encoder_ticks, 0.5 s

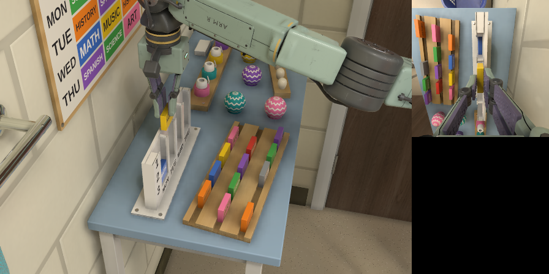R joints -60 113 90 68 68 99 -109, 777 240 183, 0 0 -100, 99 16 0, 11. Torso joints 562. Base. Camera 393 966 757, 30 -72 -62, -92 -39 1
1367,3336,3071,2822,2825,3170,807,11,562,0,0,2048

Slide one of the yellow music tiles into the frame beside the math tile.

1358,3316,3082,2851,2837,3143,795,0,562,0,0,2048
